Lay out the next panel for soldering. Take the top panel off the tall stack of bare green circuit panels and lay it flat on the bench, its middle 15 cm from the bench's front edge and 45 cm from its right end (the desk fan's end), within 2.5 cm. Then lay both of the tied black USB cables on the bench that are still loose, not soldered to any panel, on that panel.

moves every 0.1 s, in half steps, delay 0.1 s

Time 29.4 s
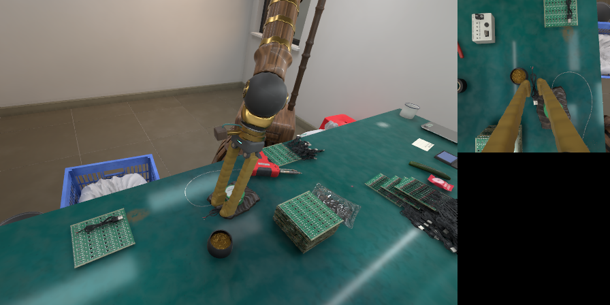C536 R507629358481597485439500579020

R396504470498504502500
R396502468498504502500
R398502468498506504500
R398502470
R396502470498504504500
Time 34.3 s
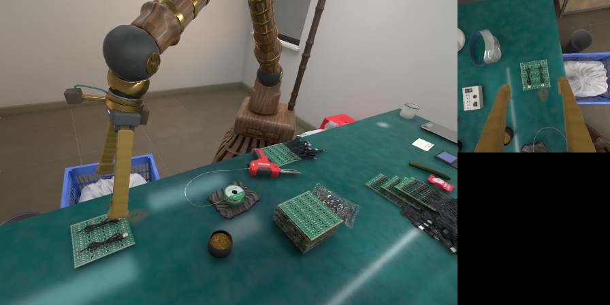C536 R440612348477596485447500585140

hold
hold
hold
hold
hold
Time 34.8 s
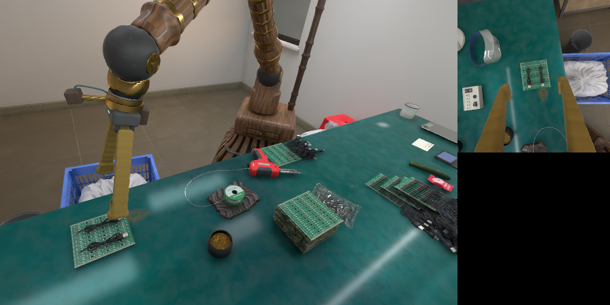C536 R440612348477596485447500585140

hold
hold
hold
hold
hold
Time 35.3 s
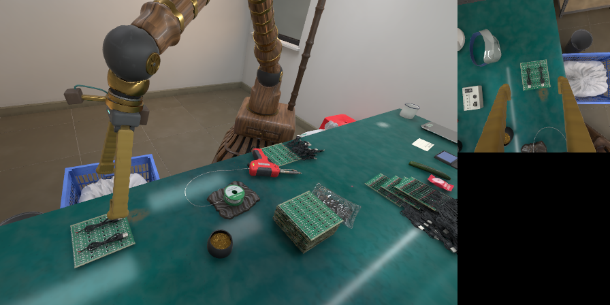C536 R440612348477596485447500585140

done
